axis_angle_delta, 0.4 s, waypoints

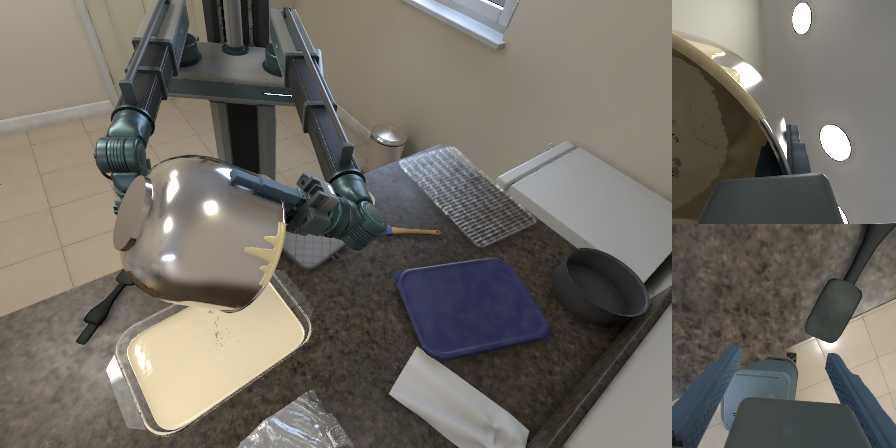R 687 -108 88, 0 0 -100, 0 -100 0, 80. L 892 126 461, 22 -79 57, -16 54 82, 3. Camera 1225 186 767, -65 14 -74, 7 99 13

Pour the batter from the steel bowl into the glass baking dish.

right position: 0.0 0.0 0.0; rotation: 0.24 -0.97 0.00 0.1
left position: -0.1 0.5 0.5; rotation: -0.97 -0.24 -0.01 1.4; gripper: 0.0
